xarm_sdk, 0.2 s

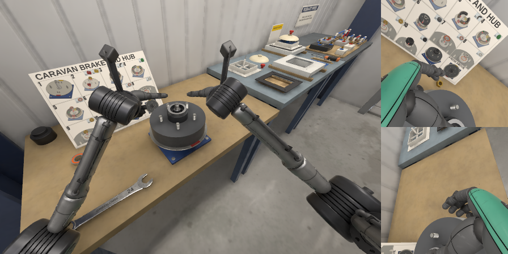R 583 -38 215, 68 60 -42, 45 -80 -40, 75, tips 15 2 125, 21 91 125, 4 92 126, -12 92 122, -28 93 108. L 567 132 215, 76 -51 -41, -36 -85 39, 96, tips 15 12 123, 23 -105 124, 6 -106 125, -10 -40 69, -21 -39 62. Base. Head 0 36. Camera 150 0 483, 72 0 -69, 0 -100 0
right.set_servo_cartesian([583.2, -37.6, 214.6, -136.0, -54.7, -8.6])
right.set_gripper_position(661)
right.move_thumb(15.1, 2.1, 124.8)
right.move_index(21.2, 91.4, 125.4)
right.move_middle(4.4, 92.0, 125.6)
right.move_ring(-12.3, 92.3, 121.7)
right.move_little(-27.7, 93.1, 107.8)
left.set_servo_cartesian([566.9, 131.8, 215.3, 136.1, -55.8, 15.6])
left.set_gripper_position(850)
left.move_thumb(15.0, 11.7, 123.1)
left.move_index(23.3, -105.3, 124.4)
left.move_middle(6.2, -106.0, 125.0)
left.move_ring(-9.7, -40.2, 69.5)
left.move_little(-21.0, -38.6, 61.9)
base.move(0.0, 0.0, 0.0)
head.move(-0.1, 35.5)

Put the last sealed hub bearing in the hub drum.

right.set_servo_cartesian([582.0, -48.1, 214.6, -139.8, -55.9, -1.7])
right.set_gripper_position(660)
right.move_thumb(15.2, 2.2, 124.8)
right.move_index(21.5, 91.8, 125.4)
right.move_middle(4.3, 91.8, 125.6)
right.move_ring(-12.4, 92.6, 121.7)
right.move_little(-27.9, 93.2, 108.1)
left.set_servo_cartesian([560.9, 150.2, 206.1, 143.4, -54.5, 6.6])
left.set_gripper_position(748)
left.move_thumb(15.0, 2.6, 124.2)
left.move_index(23.3, -95.1, 125.5)
left.move_middle(6.2, -94.8, 125.0)
left.move_ring(-10.2, -40.5, 65.6)
left.move_little(-20.8, -39.3, 59.7)
